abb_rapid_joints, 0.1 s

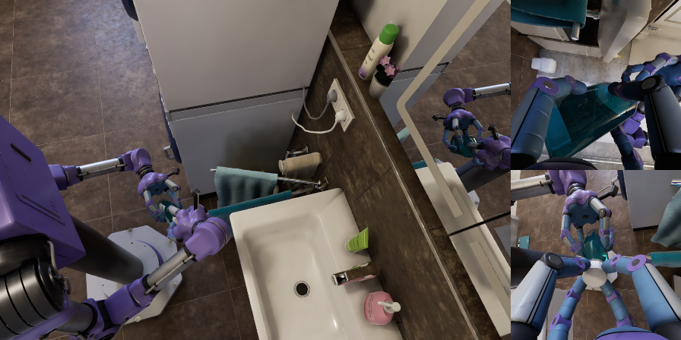R joints -9 6 120 113 -154 154, 351 -124 850, -18 59 -79, 30 -73 -61, 33, tips 0 -26 178, 24 3 177, -5 27 179, -29 -5 179. L joints -16 -5 82 -127 104 -94, 332 -48 753, 5 -100 -2, 80 3 60, 62, tips 0 41 177, 38 4 177, -4 -41 177, -40 -6 177. Camera 333 -483 1958, 28 31 -91, 84 -54 7
T_ROB_R: MoveAbsJ [-8.6,6.3,120.4,113.0,-154.0,154.2], vmax, fine, tool0;
T_ROB_R: g_MoveTo 33.4;
T_ROB_R: Set_thumb [0.0,-25.7,177.9];
T_ROB_R: Set_index [23.8,2.8,176.5];
T_ROB_R: Set_middle [-4.7,27.3,178.8];
T_ROB_R: Set_ring [-29.4,-4.8,178.7];
T_ROB_L: MoveAbsJ [-16.0,-4.9,81.7,-127.2,104.2,-93.5], vmax, fine, tool0;
T_ROB_L: g_MoveTo 62.3;
T_ROB_L: Set_thumb [0.0,41.1,177.5];
T_ROB_L: Set_index [38.1,3.9,176.9];
T_ROB_L: Set_middle [-4.0,-40.9,177.4];
T_ROB_L: Set_ring [-39.9,-6.4,176.9];

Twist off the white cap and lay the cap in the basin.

T_ROB_R: MoveAbsJ [-8.6,6.8,120.4,113.1,-153.3,139.6], vmax, fine, tool0;
T_ROB_R: g_MoveTo 18.0;
T_ROB_R: Set_thumb [0.0,1.7,160.5];
T_ROB_R: Set_index [-9.3,-0.8,153.4];
T_ROB_R: Set_middle [1.4,-15.7,148.7];
T_ROB_R: Set_ring [13.6,2.7,149.2];
T_ROB_L: MoveAbsJ [-15.8,-4.7,81.5,-127.3,104.6,-93.3], vmax, fine, tool0;
T_ROB_L: g_MoveTo 47.2;
T_ROB_L: Set_thumb [-1.5,11.3,162.6];
T_ROB_L: Set_index [0.7,-20.2,153.8];
T_ROB_L: Set_middle [20.4,-1.9,154.3];
T_ROB_L: Set_ring [-3.2,21.1,154.9];
